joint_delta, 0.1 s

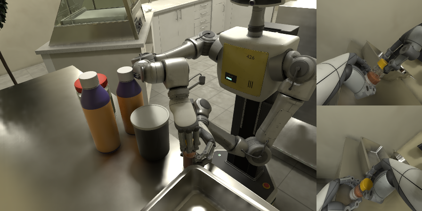R joints 85 26 -50 78 -103 74 -171, 617 132 120, 0 0 -100, 54 84 1, 30, tips 15 27 134, 26 75 135, 6 72 135, -11 68 131. L joints 26 -1 -38 107 -65 -103 137, 612 131 49, 96 8 -25, 8 -100 0, 35, tips 14 -24 134, 25 -75 135, 7 -76 135, -11 -75 131. Torso joints 714. Camera 976 470 610, -49 -66 -57, -76 64 -9

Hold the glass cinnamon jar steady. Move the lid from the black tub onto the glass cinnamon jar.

R498502500501501500498485t501522494i498485496m500491497r500500500 L498501500497502501503485t503466489i498519495m499511497r500505499
